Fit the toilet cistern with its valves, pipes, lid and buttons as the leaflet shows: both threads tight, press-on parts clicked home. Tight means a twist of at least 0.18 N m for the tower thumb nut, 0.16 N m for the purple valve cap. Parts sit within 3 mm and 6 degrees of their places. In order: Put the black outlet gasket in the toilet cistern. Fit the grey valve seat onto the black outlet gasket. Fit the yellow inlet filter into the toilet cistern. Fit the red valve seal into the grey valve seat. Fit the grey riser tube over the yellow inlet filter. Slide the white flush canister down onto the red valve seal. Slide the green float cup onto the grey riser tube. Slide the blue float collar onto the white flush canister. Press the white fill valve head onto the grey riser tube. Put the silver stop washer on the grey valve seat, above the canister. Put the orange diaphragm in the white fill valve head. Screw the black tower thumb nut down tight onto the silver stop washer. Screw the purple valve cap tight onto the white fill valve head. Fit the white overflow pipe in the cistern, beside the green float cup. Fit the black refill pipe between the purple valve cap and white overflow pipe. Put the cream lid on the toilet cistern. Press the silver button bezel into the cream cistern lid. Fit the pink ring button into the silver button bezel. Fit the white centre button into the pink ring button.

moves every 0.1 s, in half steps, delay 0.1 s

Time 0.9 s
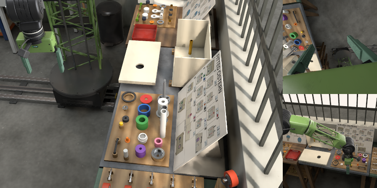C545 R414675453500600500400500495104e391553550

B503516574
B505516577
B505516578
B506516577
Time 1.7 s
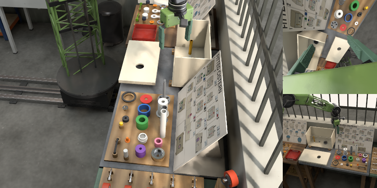C545 R529676495500600500412500452104e466553573

B505507543
B504504532
B502502520
B500500509
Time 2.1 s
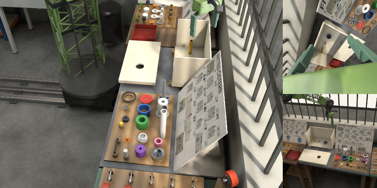C545 R555676513500600500419500442104e485553584

hold
hold
hold
hold
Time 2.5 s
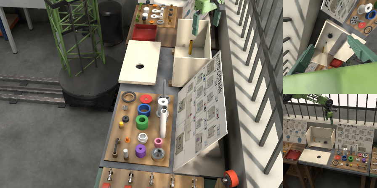C545 R556676515500600500419500441104e487553586

hold
R486490496
R471484493500502500478
R452502487
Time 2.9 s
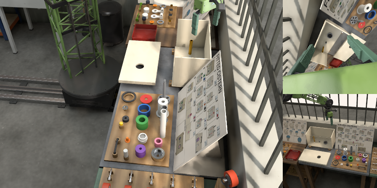C545 R554674514500600500419500441104e486552586

R439530482500504500500
R425546478500506500500
R415550477500506500500
R415552475500506500500
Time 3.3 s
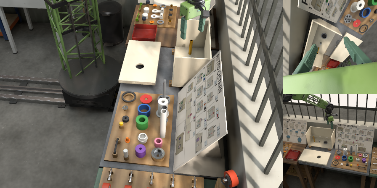C545 R540681510500600500417500444082e480550583

R415554475500506500500
R413552476500506500500
R413552476501506502500
R415554475501508502500
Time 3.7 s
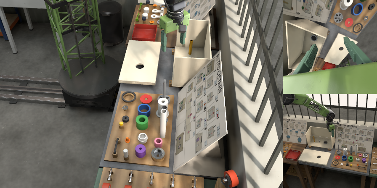C545 R521692505500600500414500448082e472551576

R417554476500508500500
R415554475500508500500
R415554475498506501500
R415556477498506501500
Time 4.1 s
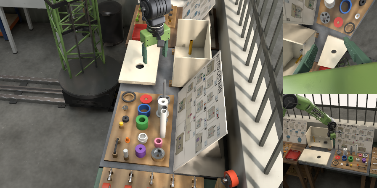C545 R502704500500600500412500453082e464554567

R418556478500506500500
R423566477500506500500
R428572479500508500500
R440578484500506500500
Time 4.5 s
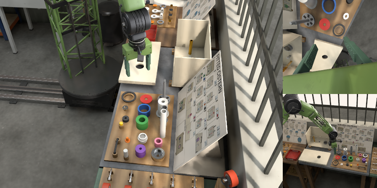C545 R485718495500600500410500457082e456560557

R451586485500504500500
R468586490501504502500
R481576494
R495560498
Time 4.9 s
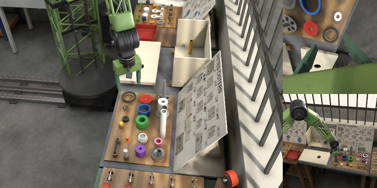C545 R475736492500600501408500461082e452572547

R500542500
R502522499
hold
hold
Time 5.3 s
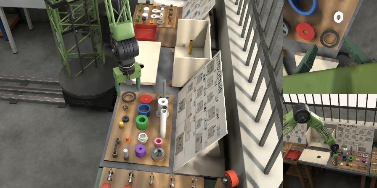C545 R475744492500600501408500461082e453579543

hold
R500516500
R500534500497502499500
R500538500
R500526500
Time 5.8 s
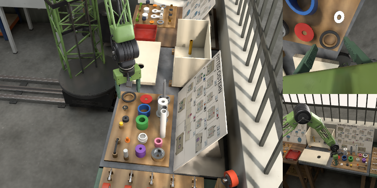C545 R475747492500600500408500461082e454582541

R500514500
hold
hold
R500498500500500500474
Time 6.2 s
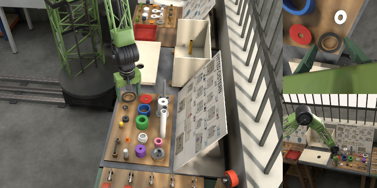C545 R475751492500600499408500462082e455585540

hold
hold
hold
hold
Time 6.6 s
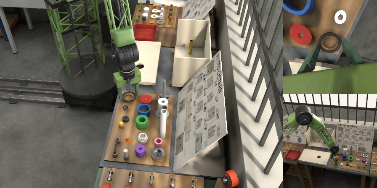C545 R475751492500600499408500462067e455584540

hold
hold
hold
R500476500
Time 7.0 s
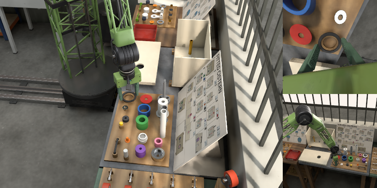C545 R475751492500600499408500462066e455584540

R500448500
R500420500
R500406500
R501398502
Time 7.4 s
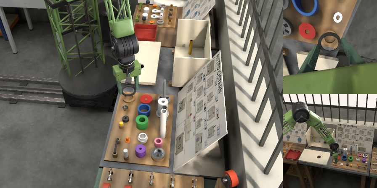C545 R475738492500600499408500462066e453577544

R505396506
R523404513
R542414523500504500500
R561430534500508500500
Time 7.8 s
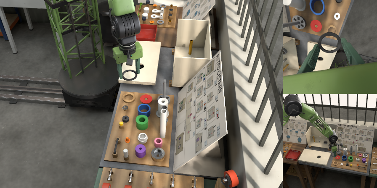C545 R479717494500600499408500462066e451561554

R574446542500508500500
R586462547502508499500
R589472548502508499500
R590480550500510500500
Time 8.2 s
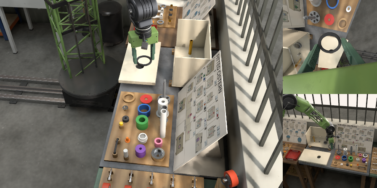C545 R495706503500600499405500468066e458552565

R592484551500510500500
R592484551500510500500
R591484549500510500500
R591484549500508500500
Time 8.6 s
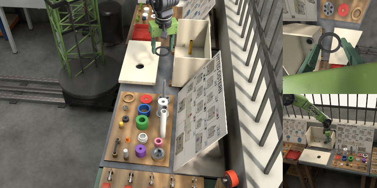C545 R515702514500600499403500475066e470551574

R592488551500508500500
R591498552499510498500
R590508550499508498500
R580526544502506499500
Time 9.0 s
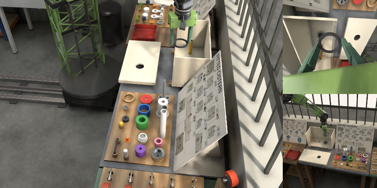C545 R535700525500600498402500482066e481551583

R566546535502506499500
R542570521499506498500
R523586513
R509598504
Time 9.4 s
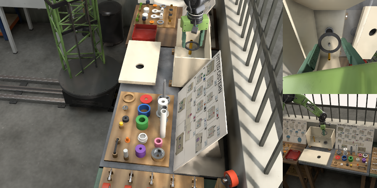C545 R548712532500600499401500486066e493559585

R503602501
R500596500500500500500
R499582498
R499562498
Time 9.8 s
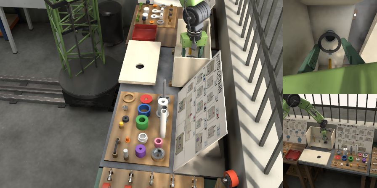C545 R548733532500600499401500486066e500573579

R500544500
R500522500
hold
hold
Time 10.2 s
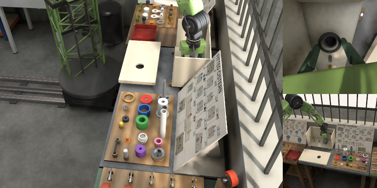C545 R548741532500600499401500486066e503581576

hold
R499514503
R497526504
R499528503
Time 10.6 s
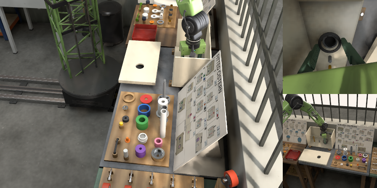C545 R548743532500600499401500486066e504581576

R498522501
R500520500
R500524500
R500530500
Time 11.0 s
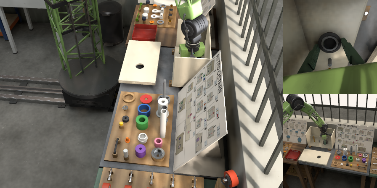C545 R548747532500600499401500486066e505584575

R500528500
R500524500
R500528500
R500530500
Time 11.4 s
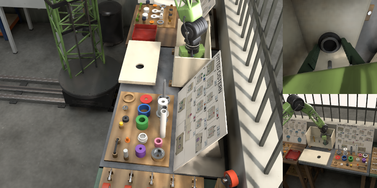C545 R548749532500600498401500486066e506587574

hold
hold
R500516500
R500502500503500501511
R500500500
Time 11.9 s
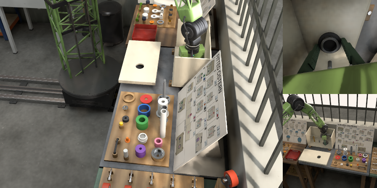C545 R548749532500600499401500486066e506587574

R500500500500500500500
hold
R500498500
R500476500
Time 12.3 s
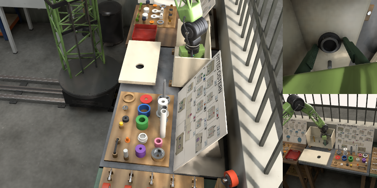C545 R548749532500600499401500486077e505586574

R500448500
R500418500
R500404500
R500396500
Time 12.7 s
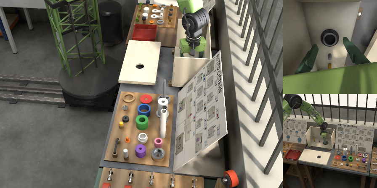C545 R548736532500600499401500486077e503579577

R500394500
R498396496500496500500
R493404490500492500460
R485424481501480502460
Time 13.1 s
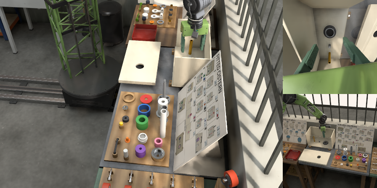C545 R548713532500600499401500484077e495563584

R481446472501470502460
R475464466500464500460
R472474460500464500473
R471482459501464502500
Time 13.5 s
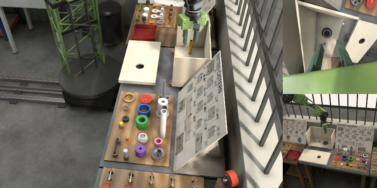C545 R543702525500600499407500462032e488556584

R472490460501464502500
R472494463500464500500
R471496461500464500500
R472498460500464500500
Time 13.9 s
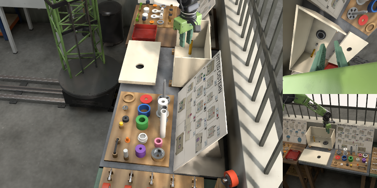C545 R537700517500600499421500439026e483555580

R474500464500464500500
R474502464500464500500
R473504462500464500500
R473504462500464500500
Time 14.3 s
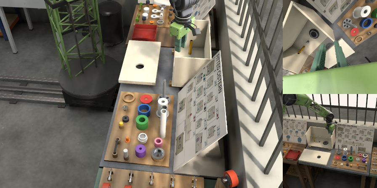C545 R531700509500600500441500419026e479557575

R473504462500464500500
R474506464498464501500
R472508463498464501500
R472510463500464500500
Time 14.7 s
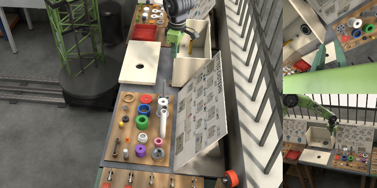C545 R525701500500600499465499406026e476559570

R473516462500464500500
R473524462500464500500
R473528462500464500500
R478538466500466500500
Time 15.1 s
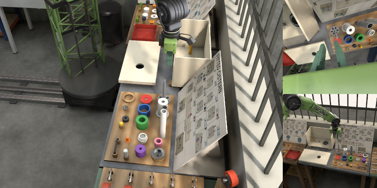C545 R519705492500600500492500400026e472563565

R481548472500468500500
R486550482500476500500
R494538492500488500500
R499522498498496501500
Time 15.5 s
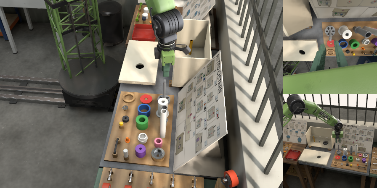C545 R515714487500600500513500401026e471570558

hold
R500500500500500500500
hold
R500500500
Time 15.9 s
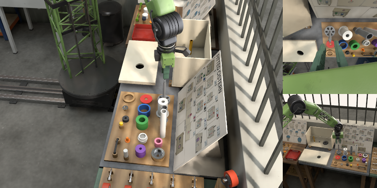C545 R515716487500600500514500401026e472572557

R500502500
R500518500
R500538500
R500548500
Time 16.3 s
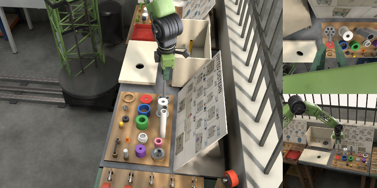C545 R515719487500600500514500401026e472573556

R500552500
R500552500
R500550500
R500540500
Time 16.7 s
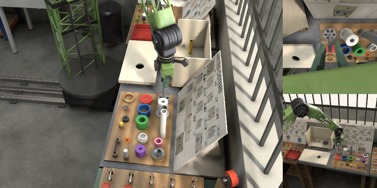C545 R515730487500600500514500401026e474580553

R500530500
hold
R500506500
hold
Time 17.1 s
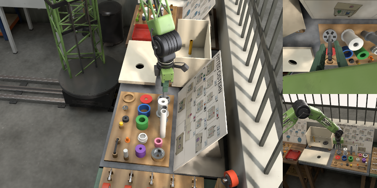C545 R515735487500600500514500401026e475584551

R500500500500500500474
hold
hold
hold
hold
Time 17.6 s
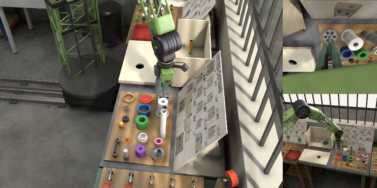C545 R515735487500600500514500401011e475584551

hold
hold
hold
R500476500
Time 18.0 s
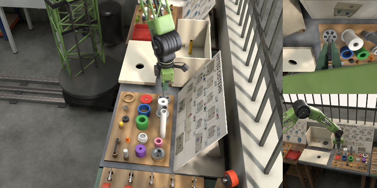C545 R515735487500600500514500401010e475584551

R500448500
R500420500
R500406500
R500398500
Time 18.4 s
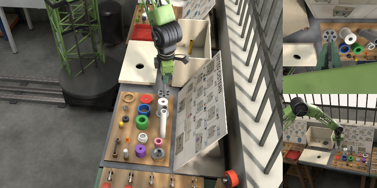C545 R515723487500600500514500401010e473577554

R501394502
R501396502
R504398507
R515410519
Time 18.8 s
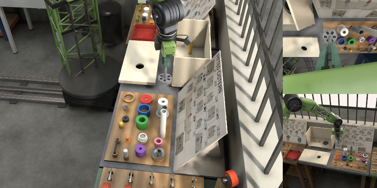C545 R515700487500600500514500401010e469564562

R528424535
R542446555
R551464571
R559482582
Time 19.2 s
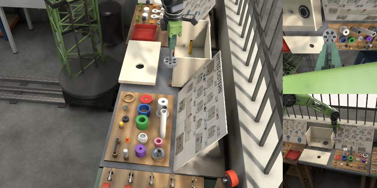C545 R522685496500600500514500401010e469553571

R561496586
R562504583
R562512583
R559526582
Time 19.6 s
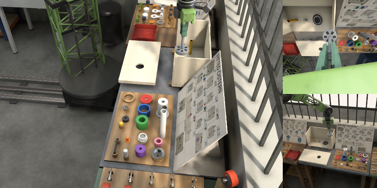C545 R536684515500600500514500401010e477548582

R556542577
R545560560
R533574546
R518588526
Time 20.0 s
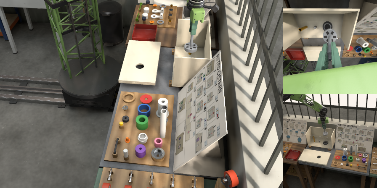C545 R547695529500600500514500401010e487551588

R507598510
R502594499
R500582500
R498562501
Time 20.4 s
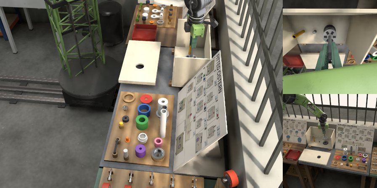C545 R548715532500600500514500401010e495562584

R500544500
R500522500
hold
hold
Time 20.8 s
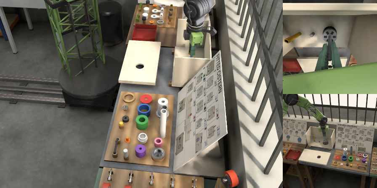C545 R548723532500600500514500401010e498568581

hold
R500512500
R498524501
R500526500
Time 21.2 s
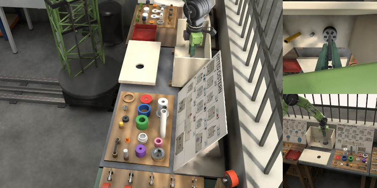C545 R548725532500600500514500401010e498569581

R500520500
R500518500
R500518500
R500516500
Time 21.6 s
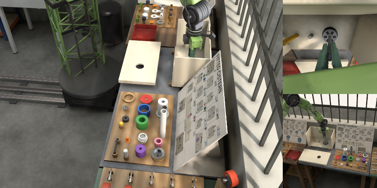C545 R548729532500600500514500401010e500572579

R500522500
R500528500
R500534500
hold
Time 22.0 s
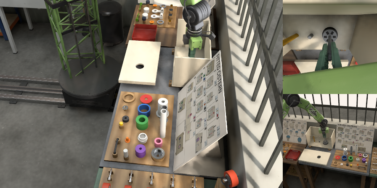C545 R548730532500600500514500401010e500573579

R500534500
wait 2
R500516500
R500500500
R500496500
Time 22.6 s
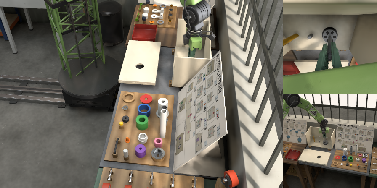C545 R548730532500600500514500401010e500573579

hold
hold
R500496500500500500512
hold
hold
